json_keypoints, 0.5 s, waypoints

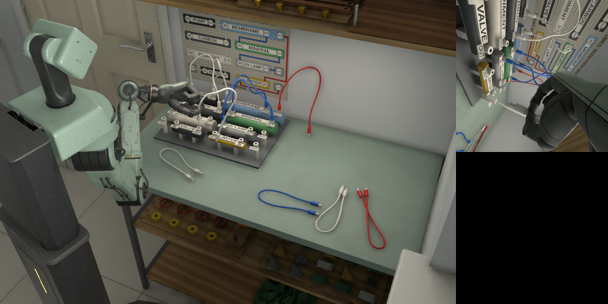R 568 101 226, 16 -94 -31, 99 17 0, 0, tips 24 45 129, 27 62 131, 8 55 75, -14 52 67. Base. Camera -414 -946 1249, 55 52 -65, 66 -75 -4
{"arm": {"points": [548.2, 213.4, 263.3, 557.9, 99.1, 226.4, 577.6, 102.6, 226.4], "thumb": [24.1, 45.2, 129.5], "index": [26.9, 61.6, 130.9], "middle": [8.3, 54.7, 75.0], "ring": [-14.1, 51.7, 66.8]}, "base": [0.0, 0.0, 0.000]}

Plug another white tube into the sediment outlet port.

{"arm": {"points": [550.9, 209.8, 182.2, 560.8, 95.7, 145.1, 580.5, 99.2, 145.1], "thumb": [23.8, 57.6, 123.0], "index": [27.3, 50.3, 124.3], "middle": [8.3, 54.7, 74.8], "ring": [-13.4, 52.1, 66.9]}, "base": [-0.2, 0.0, 0.000]}
